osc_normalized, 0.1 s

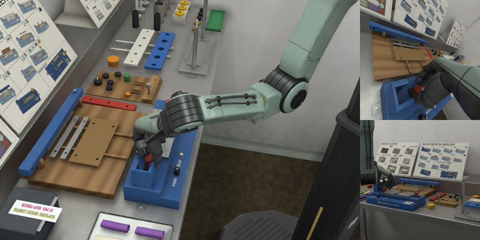R 228 478 93, 0 0 -100, 99 -14 0, 34, tips 19 29 149, 31 82 150, 8 82 150, -13 49 76. Base. Camera -380 912 855, 57 -50 -65, -63 -77 4

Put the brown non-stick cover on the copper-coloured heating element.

[0.000, 0.000, 0.000, 0.000, 0.000, 0.000, 0.44, 0.000, 0.000, 0.000, 0.000, 0.000, 0.000, 0.000, 0.000, 0.000, 0.000, -0.002, 0.007, 0.000, 0.000, 0.000]
